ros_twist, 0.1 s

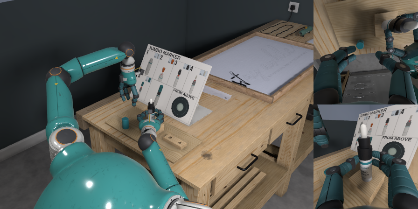R 577 287 110, 82 57 -5, 57 -82 0, 25, tips 0 -22 145, 12 20 146, -12 21 146. L 540 379 162, 0 -1 -100, -28 -96 1, 46, tips 0 32 146, 12 -31 146, -12 -31 147. Camera -430 -522 914, 68 53 -51, 61 -79 0

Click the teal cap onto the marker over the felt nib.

right_twist: {linear: {x: 0.000, y: 0.000, z: 0.000}, angular: {x: 0.00, y: 0.00, z: 0.00}}
right_gripper: {position: 0.010}
right_thumb: {thumb_x: 0.000, thumb_y: 0.000, thumb_z: 0.000}
right_index: {index_x: 0.000, index_y: 0.000, index_z: 0.000}
right_middle: {middle_x: 0.000, middle_y: 0.000, middle_z: 0.000}
left_twist: {linear: {x: -0.026, y: 0.053, z: -0.156}, angular: {x: -0.02, y: -0.02, z: -0.65}}
left_gripper: {position: 0.046}
left_thumb: {thumb_x: 0.000, thumb_y: 0.000, thumb_z: 0.000}
left_index: {index_x: 0.000, index_y: 0.000, index_z: 0.000}
left_middle: {middle_x: 0.000, middle_y: 0.000, middle_z: 0.000}
